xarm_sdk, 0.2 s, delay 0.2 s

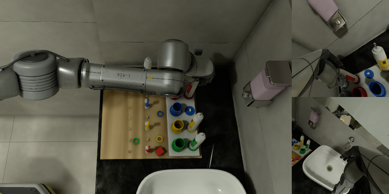R 619 61 388, 0 0 -100, 100 0 0, 104, tips 9 -10 133, 25 112 135, 7 113 135, -11 113 131. L 823 529 140, -2 13 -99, -98 -20 0, 18, tips 16 -32 134, 26 -67 136, 7 -66 135, -11 -47 60. Camera 622 135 926, 4 39 -92, 100 0 5
right.set_servo_cartesian([619.1, 60.9, 388.3, -179.9, 0.1, 90.0])
right.set_gripper_position(850)
right.move_thumb(8.8, -9.9, 133.1)
right.move_index(24.9, 112.2, 134.9)
right.move_middle(6.5, 112.7, 135.3)
right.move_ring(-11.4, 113.1, 131.4)
left.set_servo_cartesian([823.3, 529.4, 139.8, -179.8, 7.6, -78.5])
left.set_gripper_position(150)
left.move_thumb(15.5, -31.9, 133.8)
left.move_index(26.3, -66.6, 135.6)
left.move_middle(7.3, -66.2, 135.0)
left.move_ring(-10.6, -46.8, 60.3)

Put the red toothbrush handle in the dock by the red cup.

right.set_servo_cartesian([618.8, 61.0, 388.4, -179.9, 0.1, 90.0])
left.set_servo_cartesian([823.3, 528.3, 134.1, -179.7, 7.6, -78.5])
left.set_gripper_position(29)
left.move_thumb(16.0, -54.0, 126.7)
left.move_index(23.8, -54.0, 131.5)
left.move_middle(6.0, -57.1, 131.0)
left.move_ring(-10.6, -46.9, 60.3)
